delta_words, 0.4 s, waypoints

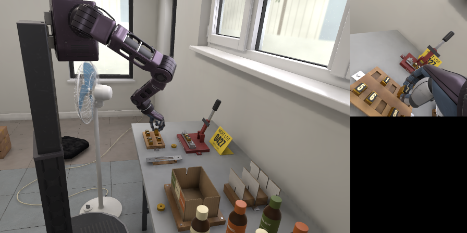R -63 532 1154, -2 100 1, 97 1 25, 16, tips 13 24 104, 20 53 105, 5 53 105, -8 33 50, -18 33 45. Base. Camera 612, 2 37 93, 100 -6 0

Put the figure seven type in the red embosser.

R right 105 near 21 tipaway 3 tipleft 3 close 14t501512496i499494498m500495497r500501498l500501499 B500500500
